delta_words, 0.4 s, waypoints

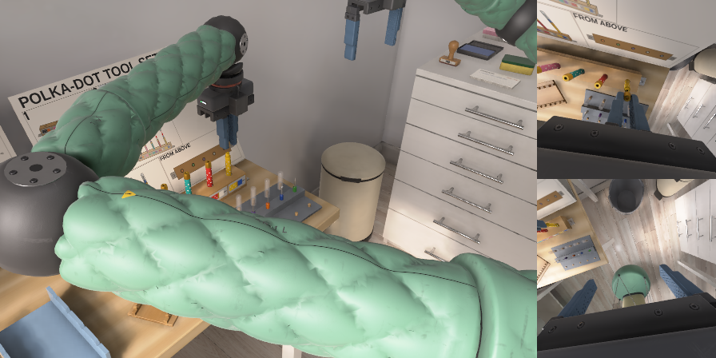R 199 312 866, 0 100 0, 76 0 65, 110. L -81 496 816, 0 100 0, 67 0 74, 12. Camera 620, 0 59 81, 100 -1 0

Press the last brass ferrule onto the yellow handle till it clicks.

R right 0 tipaway 0 L right 1 down 9 close 12
